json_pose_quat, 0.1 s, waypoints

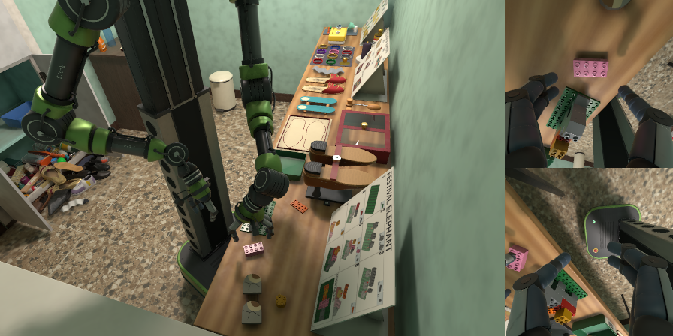R 191 -179 93, 0 0 -100, -100 0 0, 54, tips 0 -36 145, 12 35 146, -12 35 147. L 368 -134 71, -1 1 -100, -63 -78 0, 89, tips 0 53 146, 12 -52 146, -12 -52 147. Base. Camera 803 -517 869, -54 52 -66, 74 67 -8
{"right": {"position": [0.191, -0.179, 0.093], "rotation": [0.000, 0.708, -0.706, -0.001], "gripper": 0.054, "thumb": [0.000, -0.036, 0.145], "index": [0.012, 0.035, 0.146], "middle": [-0.012, 0.035, 0.147]}, "left": {"position": [0.368, -0.134, 0.071], "rotation": [0.003, -0.943, 0.332, 0.007], "gripper": 0.089, "thumb": [0.000, 0.053, 0.146], "index": [0.012, -0.052, 0.146], "middle": [-0.012, -0.052, 0.147]}, "base": [0.000, 0.000, 0.000]}

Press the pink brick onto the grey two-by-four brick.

{"right": {"thumb": [0.000, -0.036, 0.144], "middle": [-0.012, 0.036, 0.147]}, "left": {"position": [0.378, -0.145, 0.047], "rotation": [-0.001, -0.952, 0.306, 0.001], "thumb": [0.000, 0.054, 0.146], "index": [0.012, -0.053, 0.146], "middle": [-0.012, -0.053, 0.147]}, "base": [0.000, 0.000, -0.001]}
